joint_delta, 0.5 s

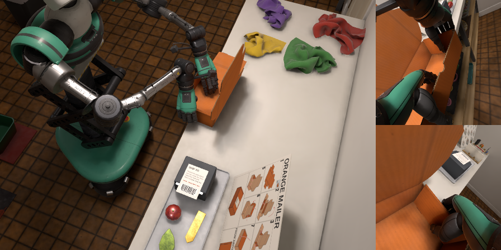R joints 79 18 -80 82 46 -105 136, 561 -59 828, 9 20 -98, 28 -94 -17, 25, tips 18 27 124, 22 70 125, 4 64 123, -12 66 121, -27 68 110. L joints 45 34 -38 101 51 -74 -10, 539 111 820, 0 8 -100, -67 74 6, 96, tips 16 8 123, 21 -106 124, 4 -106 125, -12 -107 122, -28 -104 102. Torso joints 215. Base. Camera 819 -864 2073, -18 51 -84, 94 34 0

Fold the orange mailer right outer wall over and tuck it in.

R512460466445480477469485t491534484i500481495m500497499r500500500l500500500 L511488485470498479496488t499500501i500500501m500508503l500500500 T499 B500500500
